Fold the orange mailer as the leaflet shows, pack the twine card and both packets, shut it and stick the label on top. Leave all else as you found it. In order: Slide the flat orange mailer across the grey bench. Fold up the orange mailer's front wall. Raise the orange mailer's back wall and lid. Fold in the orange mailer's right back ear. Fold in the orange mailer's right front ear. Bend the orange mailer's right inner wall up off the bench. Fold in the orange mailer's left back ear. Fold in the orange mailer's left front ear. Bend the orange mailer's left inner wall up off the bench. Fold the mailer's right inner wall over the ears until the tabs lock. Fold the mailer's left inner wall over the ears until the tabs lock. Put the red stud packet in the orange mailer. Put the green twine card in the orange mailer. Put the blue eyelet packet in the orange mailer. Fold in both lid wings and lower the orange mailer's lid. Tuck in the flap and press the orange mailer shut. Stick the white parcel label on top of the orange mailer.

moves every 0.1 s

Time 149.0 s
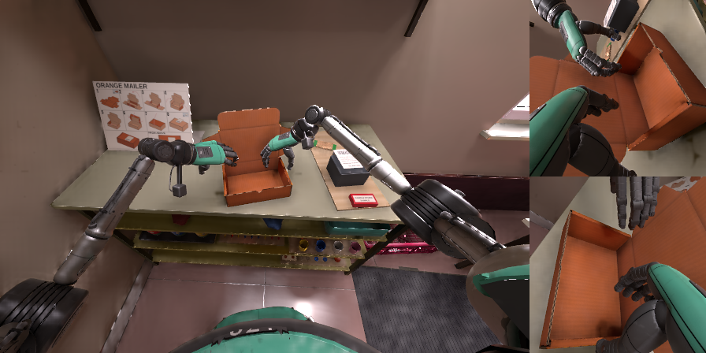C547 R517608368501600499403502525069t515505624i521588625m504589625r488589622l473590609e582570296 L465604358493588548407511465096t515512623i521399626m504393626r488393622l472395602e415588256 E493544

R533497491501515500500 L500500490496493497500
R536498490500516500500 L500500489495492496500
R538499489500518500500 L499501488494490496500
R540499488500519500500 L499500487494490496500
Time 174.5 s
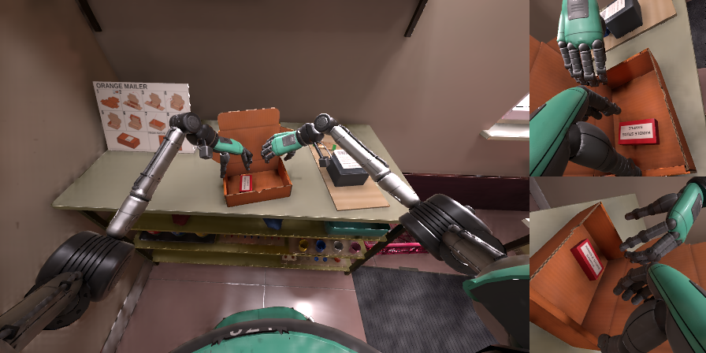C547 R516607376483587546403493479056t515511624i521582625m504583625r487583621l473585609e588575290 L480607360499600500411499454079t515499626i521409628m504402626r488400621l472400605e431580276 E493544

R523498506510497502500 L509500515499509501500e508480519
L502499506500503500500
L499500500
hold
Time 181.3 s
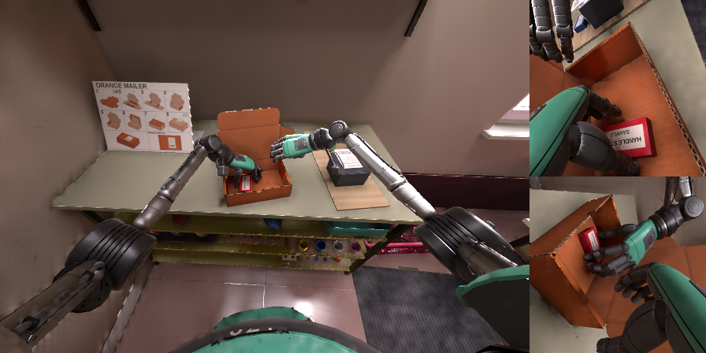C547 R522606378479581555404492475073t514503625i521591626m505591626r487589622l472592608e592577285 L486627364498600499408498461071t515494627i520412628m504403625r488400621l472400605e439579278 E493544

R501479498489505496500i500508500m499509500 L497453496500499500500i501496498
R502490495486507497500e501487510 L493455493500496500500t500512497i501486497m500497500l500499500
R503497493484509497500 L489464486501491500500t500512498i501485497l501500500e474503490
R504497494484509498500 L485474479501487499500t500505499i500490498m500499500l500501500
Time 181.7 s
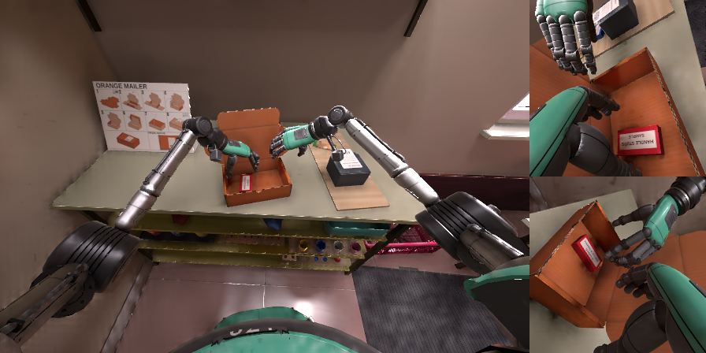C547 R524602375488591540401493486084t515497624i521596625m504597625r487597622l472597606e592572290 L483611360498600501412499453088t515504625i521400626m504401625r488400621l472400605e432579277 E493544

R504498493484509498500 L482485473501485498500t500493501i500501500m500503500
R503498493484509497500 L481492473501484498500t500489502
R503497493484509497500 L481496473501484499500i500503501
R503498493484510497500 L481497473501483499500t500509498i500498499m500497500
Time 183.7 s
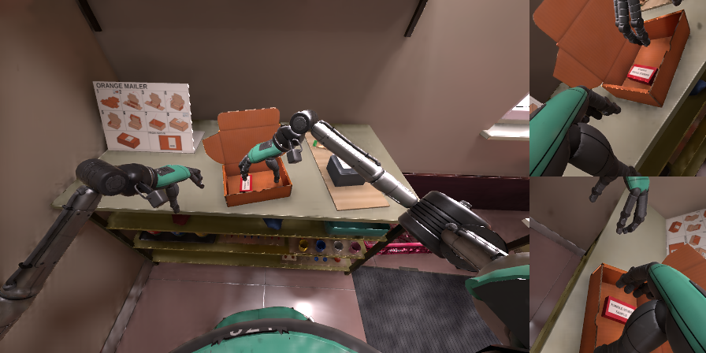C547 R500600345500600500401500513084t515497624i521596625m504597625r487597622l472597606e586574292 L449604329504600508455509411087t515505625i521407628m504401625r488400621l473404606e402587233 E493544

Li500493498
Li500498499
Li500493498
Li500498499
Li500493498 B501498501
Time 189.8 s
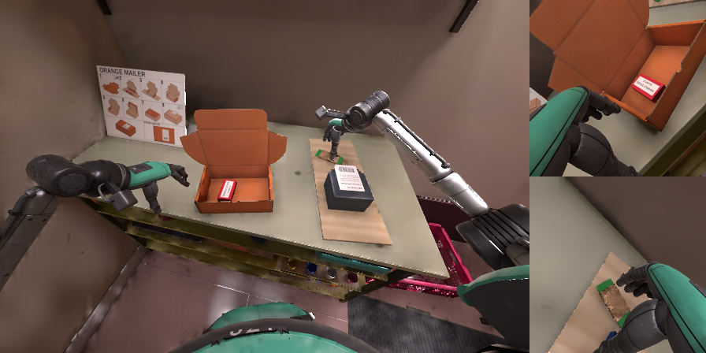C548 R562596376500600500507500600089t515494625i521599625m504598625r487599622l472599605e605569280 L442597321504600508455509411086t515505625i521407628m504401625r488400621l473402606e397584226 E493544

R520500530501519500500 L497500497i500498499
R520500530501519499500 L497500497i500493498
R520503530501519499500 L497500497i500498499
R518511528501519499500 L497500497i500493498
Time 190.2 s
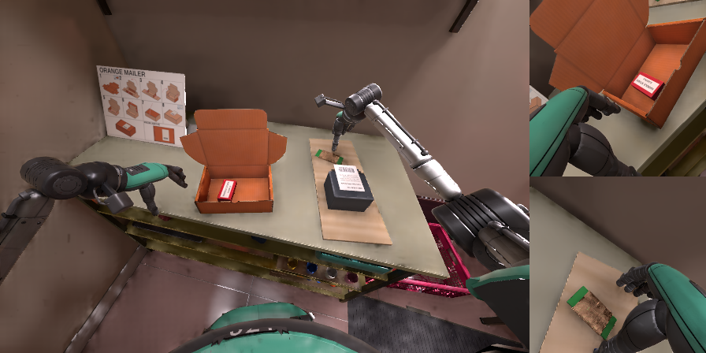C548 R570597389500600501534499594089t515494625i521599625m504598625r487599622l472599605e597568288 L441597320504600508455509411086t515505625i521407628m504401625r488400621l473402606e397583224 E493544

R516523523500518499500 L497500497i500498499
R510537515500516500500 L497500497i501493498
R506543508501512500500 L497499498i500498499
R502531502501506499500 Li500493498
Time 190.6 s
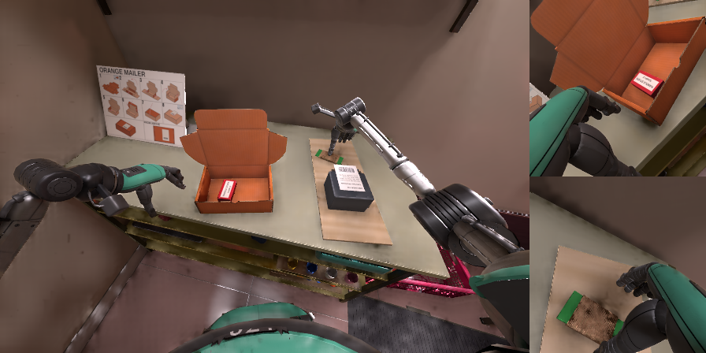C548 R574611394500600501552499586089t515494625i521599625m504598625r487599622l472599605e590570292 L440597319504600508455509411086t515505625i521407628m504401625r488400621l473402606e397583222 E493544

R500512500501502499500 Li500498499
R500501500 L500500499i501493498
Li500498499
R500502500t500501500i500497500m500497500r500498499l500499501 Li500493498
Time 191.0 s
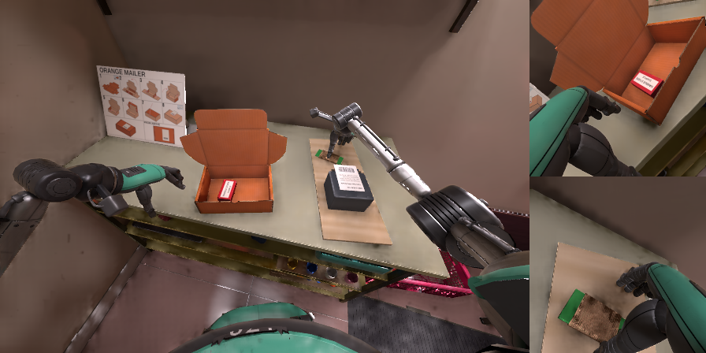C548 R574612395501600501552498585089t515494625i521599625m504598625r487599622l472599605e589571292 L440597319504600508455509411086t515505625i521407628m504401625r488400621l473402606e396583222 E493544

R499510500500499500500t500506500i500491500m500491500r500492500l500494503 Li500498499
R499518500500498500500t500509500i500488500m500488500r500489500l500491504 Li501493498
R499522500t500509499i500489500m500488500r500488500l500489503 Li500498499
R500520500t500508499i500489500m500488500r500489500l500488502e499502499 Li500493498
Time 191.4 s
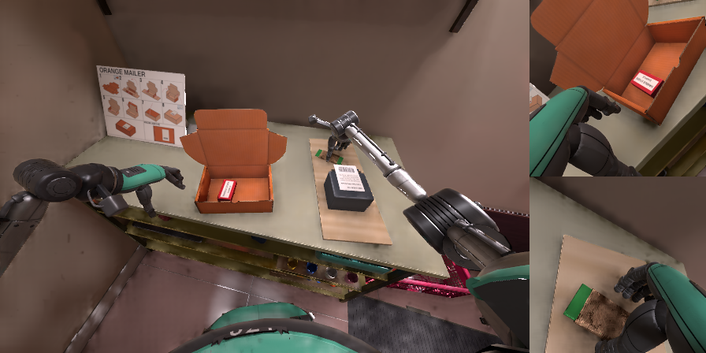C548 R573619395501600501551499586066t515504625i521586626m504585625r487586622l473588609e588573291 L440597319504600508455509411086t515505625i521407628m504401625r488400621l473402606e396583222 E493544

R500515500t500509500i500490500m500494500r500489500l500489500 Li500498499
R500510500t500511500i500496500m500495500r500495500l500496500 Li500493498
Rt501500500m500499500r500496500l500498500 Li500498499
Rt501504500i500498500m500497500 Li501493498
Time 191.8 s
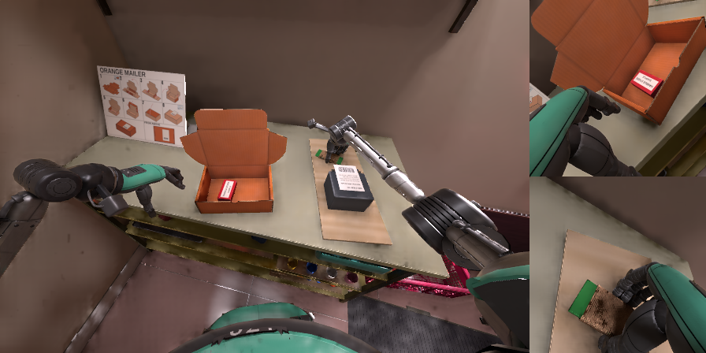C548 R573622395501600502551498586054t514510624i521580626m504579626r487579622l473581609e587573291 L440597319504600508455509411086t515505625i520407628m504401625r488400621l473402606e397583223 E493544

R501503500t501508499i500494499m500496499 Li500498499
Rt501512499i500493499m500495499 L500500501i501493498
Rr500495500l500495500 Li500498499
Rt502513499i500494499m500496499r500493500l500493500 Li500493498
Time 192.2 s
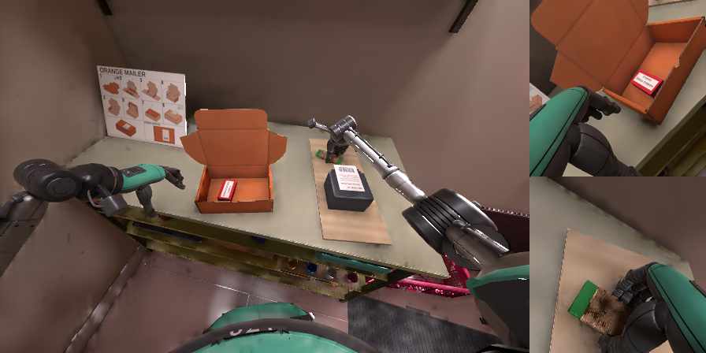C548 R573622395500600501551499586051t514511624i521577625m504577625r487576622l473577610e587573291 L440597319504600508455509411086t515505625i521407628m504401625r488400621l473402606e397583223 E493544

Rr500496500 Li500498499
R501503500500500500500r500498499 Li500493498
R500503500t501513499m501497500 Li500498499
Li500493498
R500501500 Li500498499
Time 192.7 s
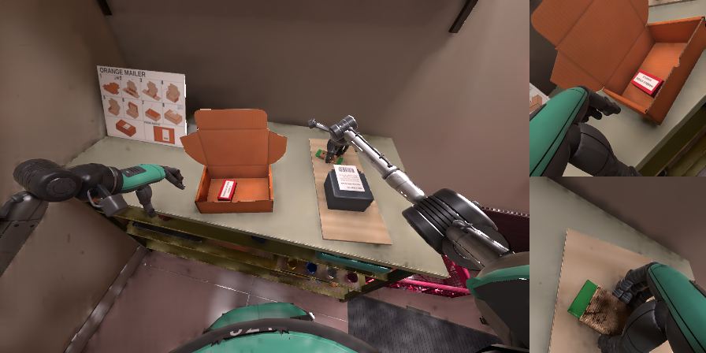C548 R573622395500600501551499586051t515511624i521576625m504576625r487576622l473573610e587573291 L440597319504600508455509411086t515505625i520407628m504401625r488400621l473402606e397583223 E493544

R500497500 Li501493498
R500491500 Li500498499
R500480500 Li501493498
R499469500500499500500 Li500498499
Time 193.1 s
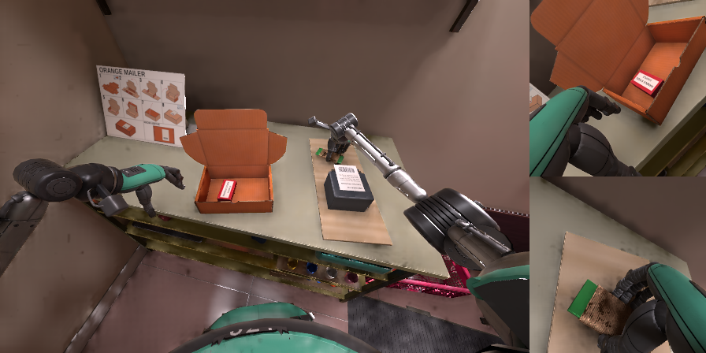C548 R573619395500600501551499586050t515511624i521576625m504576625r487576622l473573610e588572291 L440597319504600508455509411086t515505625i521407628m504401625r488400621l473402606e396583222 E493544

R497458497500494499500 Li500493498
R492454492500488499500 Li500498499
R485464483500483499500t499513499r501499500 Li500493498
R479479477500481499500 Li500498499
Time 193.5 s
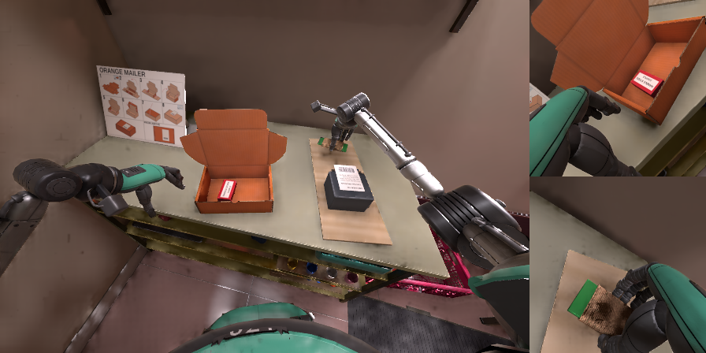C548 R570602391501600502538498593050t515511624i521576625m504576625r487576622l473573610e594570290 L440597319504600508455509411086t515505625i520407628m504401625r488400621l473402606e396583222 E493544

R474493472500480499500 Li500493498
R472498471500480500500 Li500498499
R472500471500479500500e518501484 Li501493498
R473500471500479500500 Li500498499
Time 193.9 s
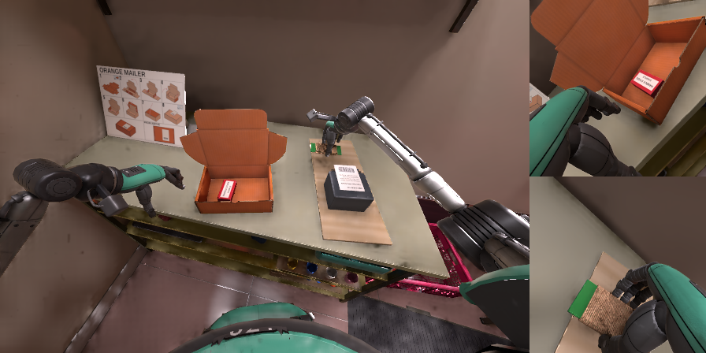C548 R559600380502600503510497599050t514511624i521576625m504577625r488576622l473573610e601571283 L440597319504600508455509411086t515505625i520407628m504401625r488400621l473402606e396583222 E493544

R473500471500480499500 Li501493498
R473501470500480499500 Li500498499
R473500470500480499500 Li500493498
R474500469500480500500 Li500498499
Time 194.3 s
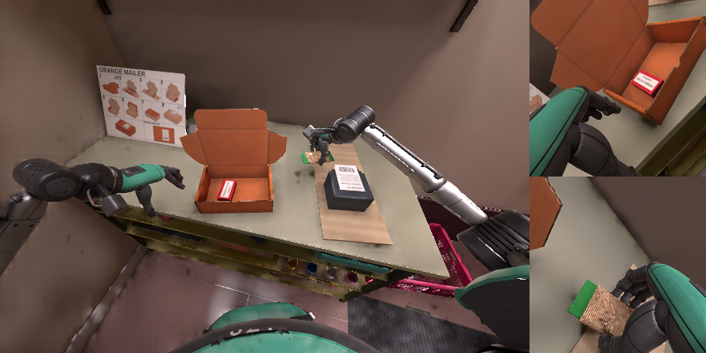C548 R549600368503600505482496598050t514511624i521576625m504577625r488576622l473573610e606571278 L440597319504600508455509411086t515505625i521407628m504401625r488400621l473402606e396583222 E493544

R475500469500480500500 Li500493498
R476499469500479500500 Li500498499
R476499468500479499500 Li501493498
R476500469500480499500 Li500498499
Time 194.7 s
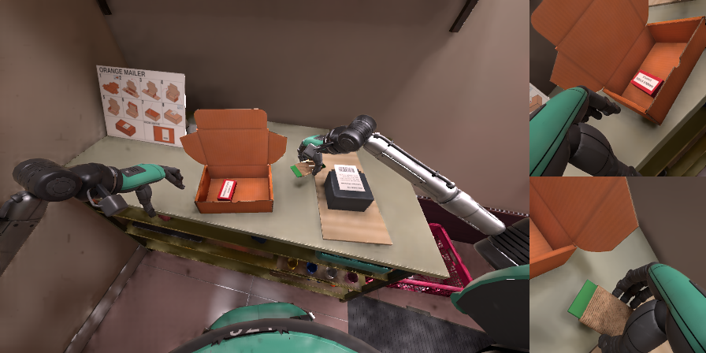C548 R539600355503600507454496589050t514511624i521576625m504577625r488576622l473573610e610570274 L440597319504600508455509411086t515505625i520407628m504401625r488400621l473402606e396583222 E493544

R475500470500480499500 Li500493498
R475500472500480500500 Li500498499
R473500478500480500500 Li501494498
R470501486500480499500 Li500498499
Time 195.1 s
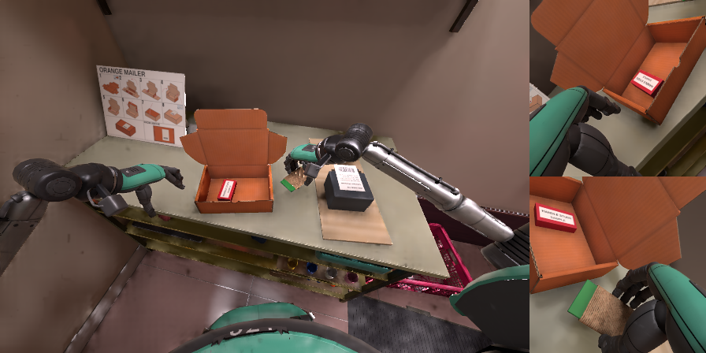C548 R528601344502600508431496572050t514511624i521576625m504577625r488576622l473573610e611570273 L440597319504600508455509411086t515505625i521407628m504401625r488400621l473402606e396583222 E493544

R466500495500480499500 Li500493498
R463501502500480499500 Li500498499
R462501506500480500500 Li501493498
R462501507501480499500 Li500498499
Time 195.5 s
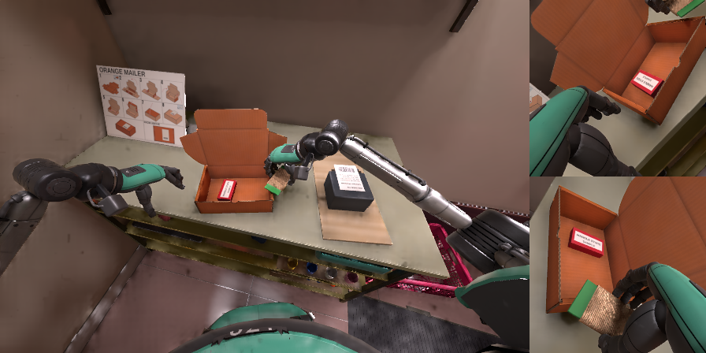C548 R514601343502600509413497550050t514511624i521576625m504577625r488576622l473573610e601573281 L440597319504600508455509411086t515505625i521408628m504401625r488400621l473402606e396583222 E493544

R462500507501480499500 Li500493498
R461500507501480499500 Li500498499
R461501507500480500500t501513499i500495500m499496499 Li500493498
R465501506500482500500 Li500498499
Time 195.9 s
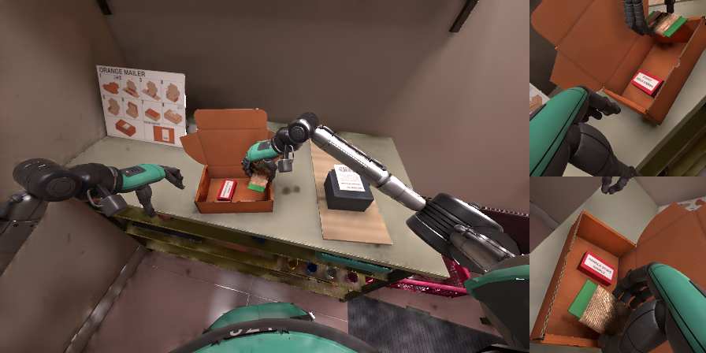C548 R498602346501600510403499523050t515511624i521577625m504577625r488576622l473573610e587574290 L440597319504600508455509411086t515505625i520408628m504401625r488400621l473402606e396583222 E493544

R479500504501489500500 Li501493498
R492500501501496500500 Li500498499
Li501493498
Li500498499
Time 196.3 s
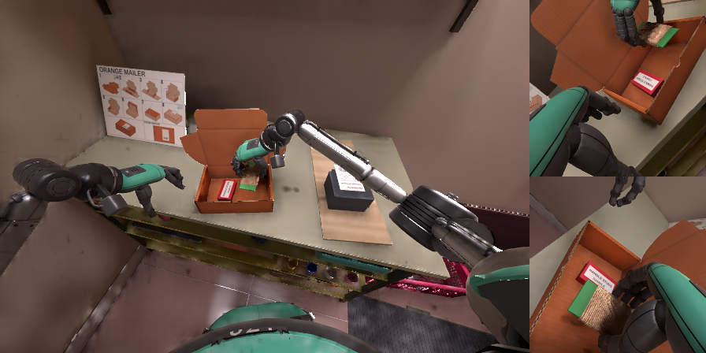C548 R492602347500599510401499513050t515512624i521577625m503577625r488576622l473573610e582573293 L440597319504600508455509411086t515505625i521407628m504401625r488400621l473402606e396583222 E493544

R501499500 Li500493498
Li500498499
Li500493498
R501499501 Li500498499
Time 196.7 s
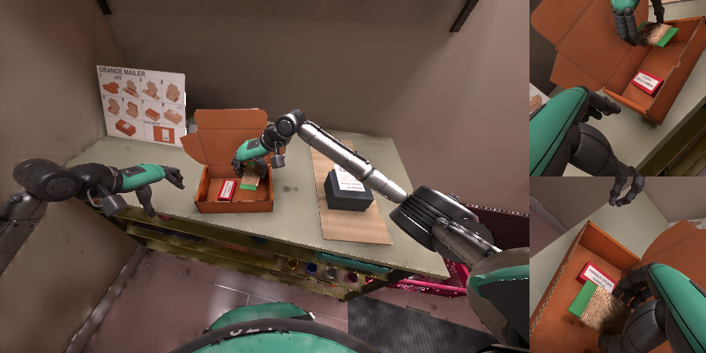C548 R492602347500599510401499514050t515512624i521577625m503577625r488576622l473573610e582573293 L440597319504600508455509411086t515505625i521407628m504401625r488400621l473402606e396583222 E493544

Li500493498
Li500498499
Li501493498
Li500498499
R500502499502496500500 Li501493498
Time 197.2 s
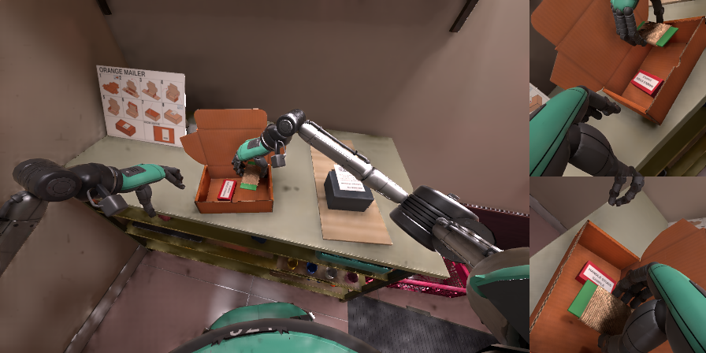C548 R493602347500599510401499514050t515512624i521577625m503577625r488576622l473573610e582573293 L440597319504600508455509411087t515505625i521407628m504401625r488400621l473402606e396583222 E493544

R500505499506490500500 Li500498499
R499507499509486501500 Li500493498
R499508499510484501500t499513499i500493499m501496499 Li500498499
R500514499509484500500 Li500493498
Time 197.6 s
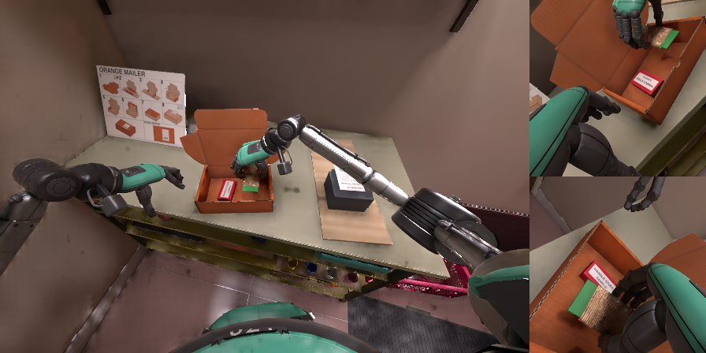C548 R492604347497598521400497496050t515512624i521577625m504577625r488576622l473573610e583574292 L440597319504600508455509411087t515505625i521407628m504401625r488400621l473402606e396583222 E493544

R500523499509485500500 Li500498499
R500534499507489500500 Li501493498
R500544499504493500500 Li500498499
R500540499 Li500493498
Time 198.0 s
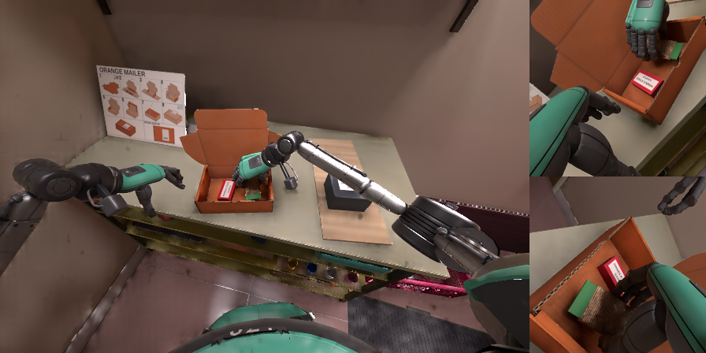C548 R492617347493595529402499480050t514511624i522577625m504577625r488576622l473573610e583578289 L440597319504600508455509411087t515505625i521407628m504401625r488400621l473402606e396583222 E493544

R500526499501499500500 Li500498499
R500512500 Li501493498
R500506500 Li500498499
R501506500500500500500t502512499i499495500r500499500 Li500493498
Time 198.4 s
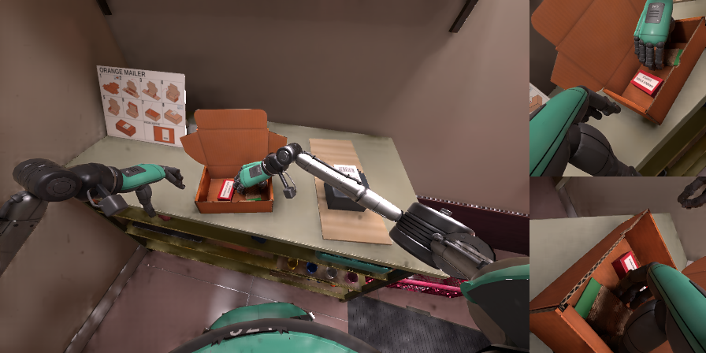C548 R492623348492595530402498479050t513511624i521576625m504577625r488575622l473573610e582580288 L440597319504600508455509411087t515505625i521407628m504401625r488400621l473402606e396583223 E493544

Li500498499
Li501493498
Li500498499
Rt503512499r500499500 Li500493498
R501505500t501506500i500498500m500498500 Li500498499
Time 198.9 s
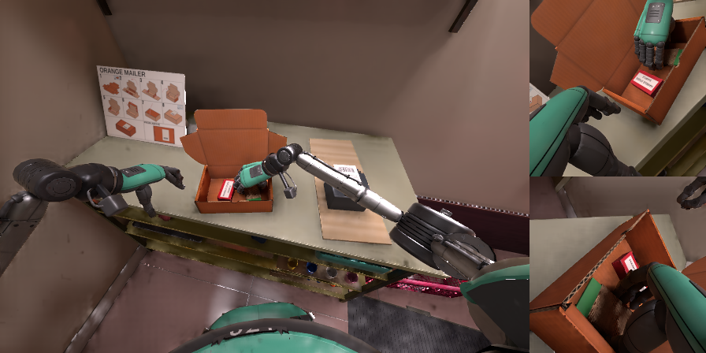C548 R492623348491595530402498478050t513511624i521576625m504577625r488574622l473573610e583580288 L440597319504600508455509411086t515505625i521407628m504401625r488400621l473402606e396583223 E493544

Rt499500500i500501500m500501500r500501500 Li500493498
R500504500t500499500r500502500l500501500 Li500498499
R500503500t500499500i500502500m500502500r500503500l500502500 Li501493498
R500497500t500498500i500503501m500503500r500503500l500503500 Li500498499
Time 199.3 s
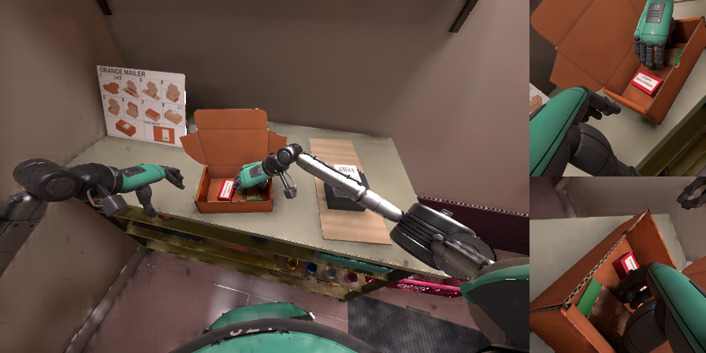C548 R492623348491595530402498478053t513509624i521576625m504578626r488575622l473574610e583580288 L440597319504600508455509411086t515505625i520407628m504401625r488400621l473402606e396583223 E493544

R500489500t500497500i500505501m500504500r500504500l500504500 Li501493498
R500473501t501492500i501512501m500510500r500513500l500514500 Li500498499
R500456501t502489500i500515500m500514500r500517500l499520497e505485511 Li500493498
R501447500t502486500i500515500m500517500r500520500l499520495e505481513 Li500498499
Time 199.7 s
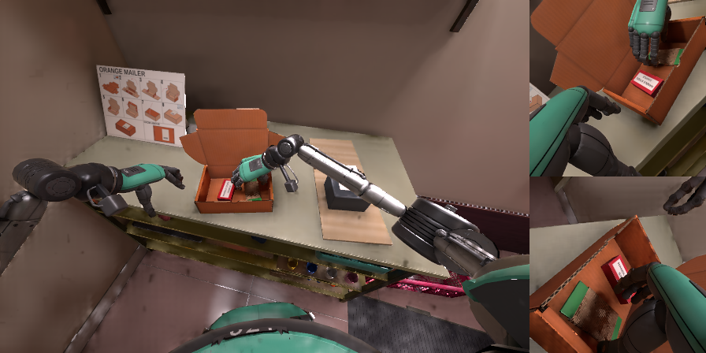C548 R492614347492595530402498479071t514502624i521588626m504588626r488588622l472589609e584577290 L440597319504600508455509411086t515505625i521407628m504401625r488400621l473402606e396583222 E493544

R501446500t501486498i500514499m500518499r500517500l500511495 Li500493498
R513457499498502500500r500510500l500508496 Li500498499
R531472497496505500500i500507499r500507500l500506497 Li500493498
R547487496495507500500t500498500i500505499 Li500498499
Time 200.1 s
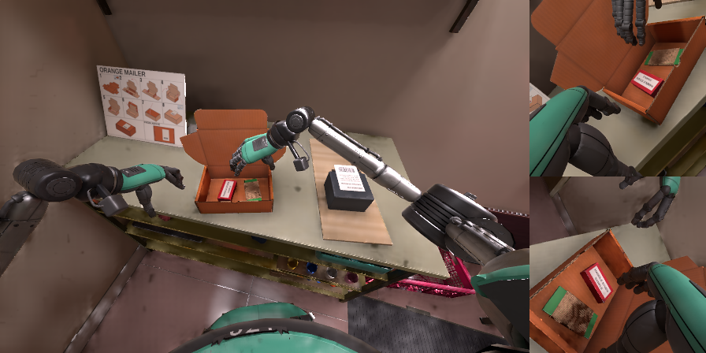C548 R498597347493596528402498482096t515489623i521603625m504605625r488604622l472602603e589571292 L440597319504600508455509411086t515505625i520407628m504401625r488400621l473402606e397583222 E493544

R553495495495507500500l500502499 Li501493498
R554499495495507500500 Li500498499
R553500495495507500500 Li501493498
R552500499495507500500 Li500498499
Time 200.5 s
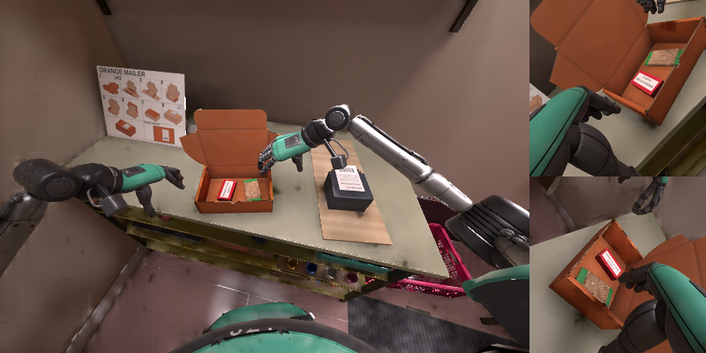C548 R519595345495597523400497492096t515488623i521606624m504606625r488607622l472604602e604568283 L440597319504600508455509411086t515505625i521407628m504401625r488400621l473402606e396583222 E493544

R553500504495507500500 Li500493498
R553500510495507500500 Li500498499
R551500515495507500500 Li500493498
R550500519495507499500 Li500498499
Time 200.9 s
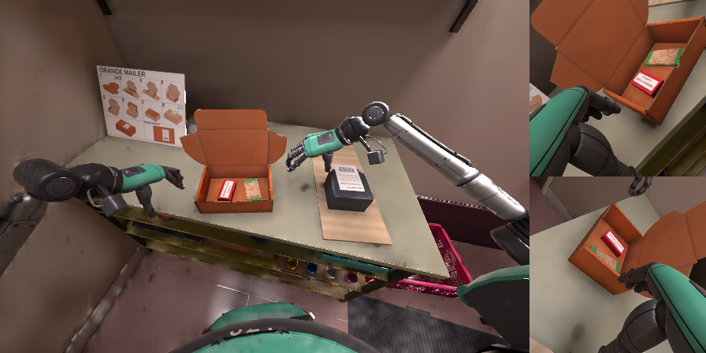C548 R540595348496599516400496502096t515488623i521606624m504606625r488607622l472604602e613563276 L440597319504600508455509411086t515505625i520407628m504401625r488400621l473402606e396583222 E493544

R549500521495507499500 Li500493498
R549500522495507500500 Li500498499
R549500522495507500500 Li501493498
R549500522495507499500e500491506 Li500498499
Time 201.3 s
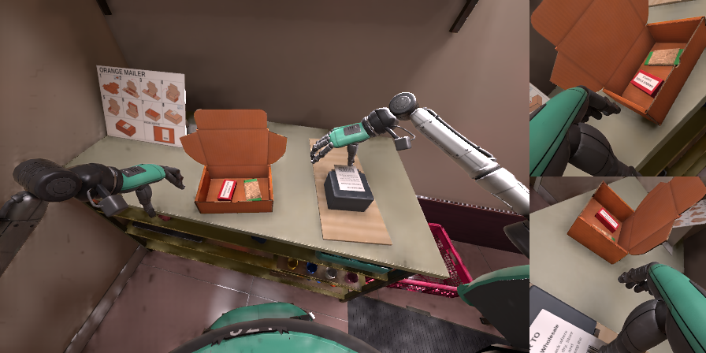C548 R561595357497600509401496512096t515488623i521606624m504606625r488607622l472604602e615560276 L440597319504600508455509411086t515505625i520407628m504401625r488400621l473402606e396583222 E493544

R549500522495507499500 Li501494498
R547506521496507499500 Li500498499
R543516519496507500500 Li500493498
R533530515496506500500 Li500498499
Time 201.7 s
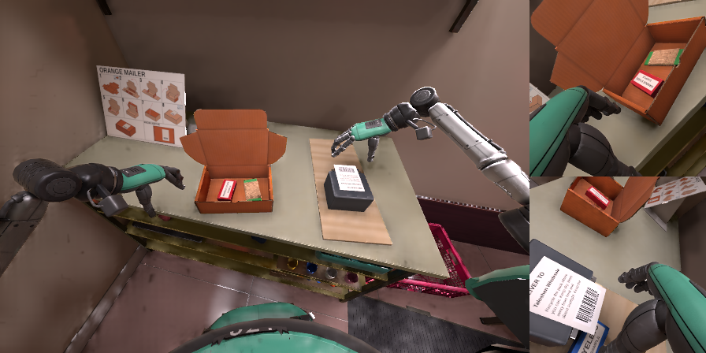C548 R580598365498600503402497522096t515488623i521606624m504606625r488607622l472604602e612558280 L440597319504600508455509411086t515505625i521407628m504401625r488400621l473402606e396583222 E493544

R521541509497505499500 Li500493498
R509537503 Li500498499
R502520500500501499500 Li501493498
R500504500 Li500498499
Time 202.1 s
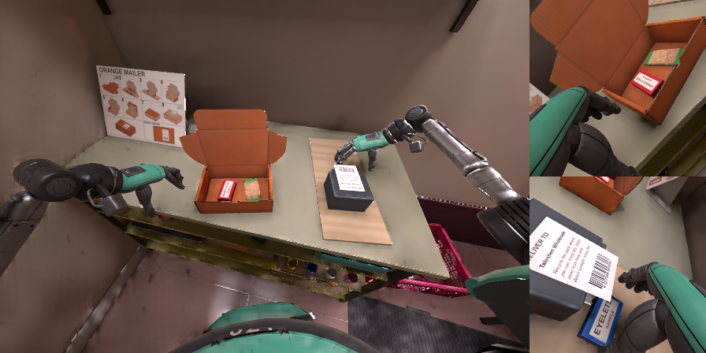C548 R585611368498600500404499526096t515488623i521606624m504606625r488607622l472604602e609562282 L440597319504600508455509411086t515505625i520407628m504401625r488400621l473402606e396583222 E493544

Li501493498
Li500498499
Li500493498
Li500498499
R499500500 Li500493498
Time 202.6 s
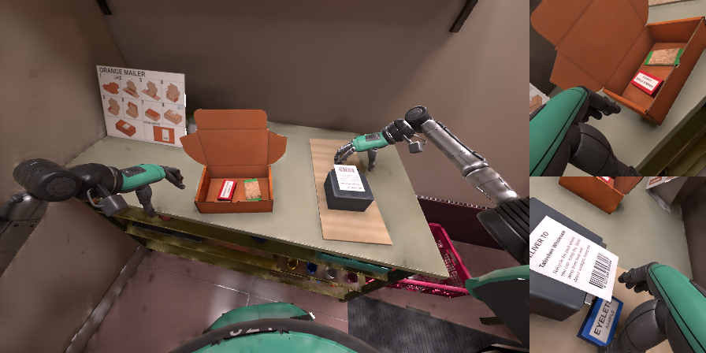C548 R585611368499600500404499526096t515488623i521606624m504606625r488607622l472604602e609562282 L440597319504600508455509411086t515505625i521407628m504401625r488400621l473402606e396583222 E493544

Li500498499
Li500493498
Li500498499
Li501493498
R500502500 Li500498499
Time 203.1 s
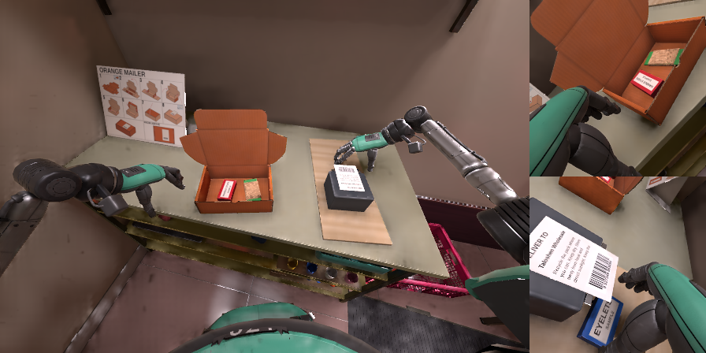C548 R585611368499600500404499526096t515488623i521606624m504606625r488607622l472604602e609562282 L440597319504600508455509411087t515505625i521407628m504401625r488400621l473402606e396583222 E493544

R500511504500497500500 Li501493498
R499520506500495500500 Li500498499
R498522505500496500500 Li500493498
R500521502 Li500498499
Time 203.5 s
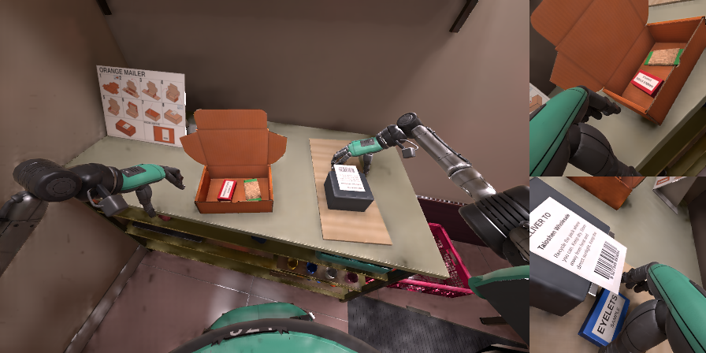C548 R585619369499600500402499522096t515488623i521606624m504606625r488607622l472604602e605563285 L440597319504600508455509411087t515505625i521407628m504401625r488400621l473402606e396583222 E493544

R501515500 Li500493498
R501510499 Li500498499
Li500493498
Li500498499
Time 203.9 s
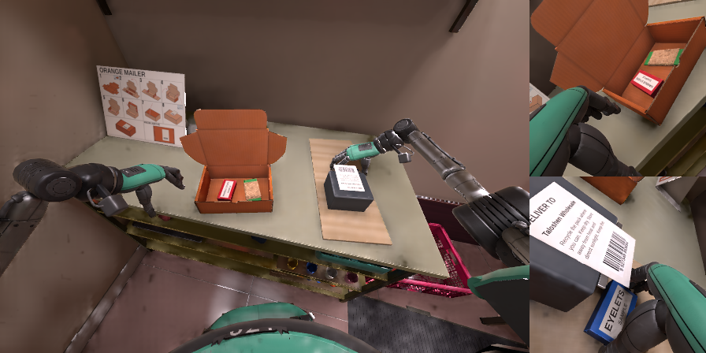C548 R585622370499600500402499522096t515488623i521606624m504606625r488607622l472604602e603564286 L440597319504600508455509411087t515505625i520407628m504401625r488400621l473402606e396583222 E493544

Li501493498
Li500498499
Rt500503501i500497501m500496500r500497500l500498501 Li501493498
Rt500508501i500491501m500490500r500491500l500494503 Li500498499
Rt500511501i500489501m500487500r500489500l500492504 Li500493498
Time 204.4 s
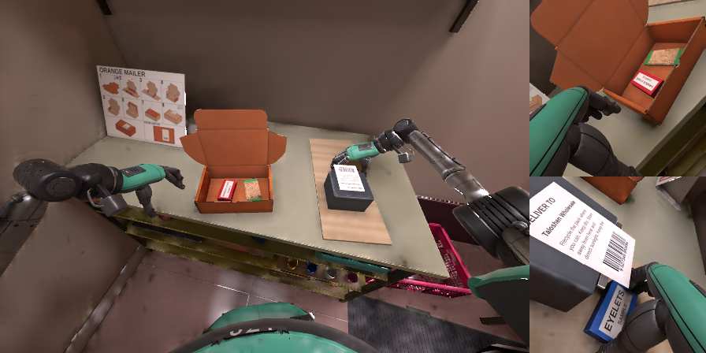C548 R585622370499600500402499522091t515493624i521599626m504599625r488601622l472600604e603564286 L440597319504600508455509411086t515505625i521407628m504401625r488400621l473402606e396583222 E493544

Rt500512500i500488500m500488500r500489499 Li500498499
Rt500505500i500495500m500494501r500491500l500495502 Li500493498
Rt500505500i500495500m500496500r500496500l500495502 Li500498499
Ri500499500m500499500r500495500l500494503 Li501493498
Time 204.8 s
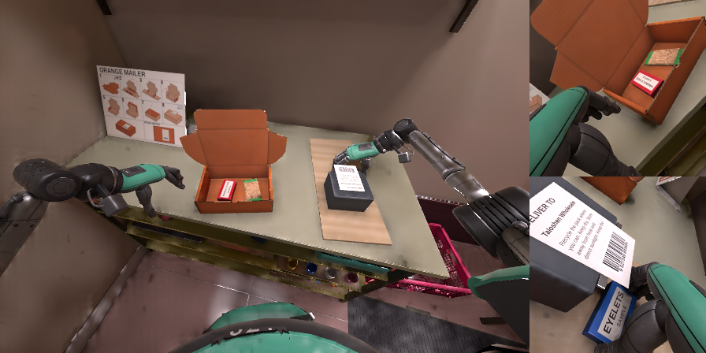C548 R585622370499600500402499522076t515500624i521592625m504591625r488591622l472593607e603564286 L440597319504600508455509411086t515505625i520407628m504401625r488400621l473402606e396583222 E493544

Rt501510501i500497501m500499500 Li500498499
Rt501513501i500495501m500498500 Li500493498
Rt500513501m500497500r500499500 Li500498499
Ri500493500m500496500l500498500 Li501493498
Rr500498500 Li500498499
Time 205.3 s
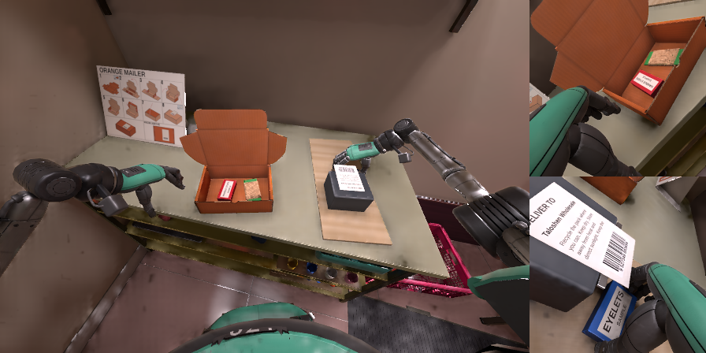C548 R585622370499600500402499522074t516502625i521592626m504591625r488590621l472589609e603564286 L440597319504600508455509411086t515505625i521407628m504401625r488400621l473402606e396583222 E493544

Rt499512500 Li500493498
Li500498499
Li501493498
Li500498499
Li500493498
Li500498499
Li500493498
R500499500 Li500498499
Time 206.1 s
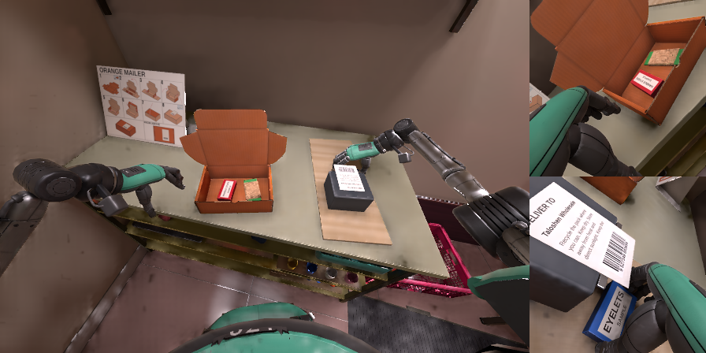C548 R585622370499600500402499522074t515502624i521591625m504591625r488590621l472588609e603564286 L440597319504600508455509411086t515505625i520407628m504401625r488400621l473402606e396583222 E493544

R500495500 Li501493498
R500488500 Li500498499
R500479500 Li501493498
R499470500 Li500498499
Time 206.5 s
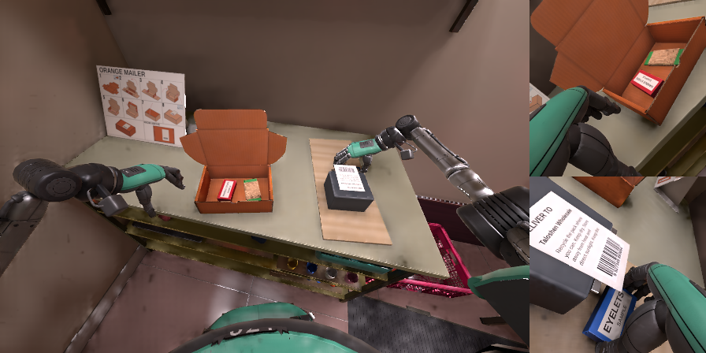C548 R585618369499600500402499522074t515502624i521591625m504591625r488590621l472588609e604563285 L440597319504600508455509411086t515505625i521407628m504401625r488400621l473402606e396583222 E493544

R498459500 Li500493498
R494452500e510484502 Li500498499
R481455501500499500500 Li500493498
R467465501 Li500498499
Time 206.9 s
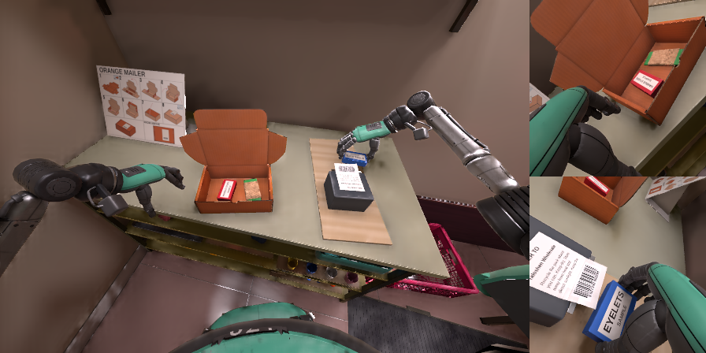C548 R582601370499600501402499521074t515502624i521591625m504591625r488590621l472588609e608558285 L440597319504600508455509411086t515505625i521407628m504401625r488400621l473402606e396583222 E493544

R454480500 Li500493498
R449491498499499500500 Li500498499
R448499491 Li501493498
R451499482500498501500 Li500498499
